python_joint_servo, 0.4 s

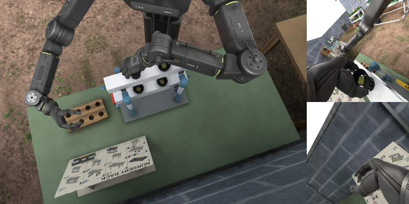R joints 46 36 -36 48 142 -71 -8, 606 -213 347, -28 96 0, 96 28 0, 24, tips 12 21 105, 18 58 105, 4 57 106, -10 58 102, -23 60 92. L joints 86 33 -76 124 82 -67 17, 385 -27 423, 1 1 -100, -26 97 1, 45, tips 13 -10 105, 18 -68 105, 3 -68 105, -11 -62 102, -24 -63 92. Torso joints 856. Base. Camera 693 114 1215, -24 -5 -97, -21 98 0
right.servo_j([0.803, 0.628, -0.636, 0.844, 2.475, -1.239, -0.133])
right.gripper.move(0.024)
right.move_thumb(0.012, 0.021, 0.105)
right.move_index(0.018, 0.058, 0.105)
right.move_middle(0.004, 0.057, 0.106)
right.move_ring(-0.010, 0.058, 0.102)
right.move_little(-0.023, 0.060, 0.092)
left.servo_j([1.492, 0.579, -1.325, 2.169, 1.437, -1.165, 0.298])
left.gripper.move(0.045)
left.move_thumb(0.013, -0.010, 0.105)
left.move_index(0.018, -0.068, 0.105)
left.move_middle(0.003, -0.068, 0.105)
left.move_ring(-0.011, -0.062, 0.102)
left.move_little(-0.024, -0.063, 0.092)
torso.move(0.856)
base.move(0.000, 0.000, 0.000)

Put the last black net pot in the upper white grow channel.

right.move_index(0.018, 0.057, 0.106)
right.move_middle(0.004, 0.057, 0.105)
right.move_ring(-0.011, 0.059, 0.102)
left.servo_j([1.431, 0.591, -1.368, 2.182, 1.356, -1.128, 0.294])
left.gripper.move(0.030)
left.move_thumb(0.013, -0.019, 0.104)
left.move_index(0.017, -0.062, 0.105)
left.move_middle(0.003, -0.065, 0.104)
left.move_little(-0.023, -0.064, 0.092)
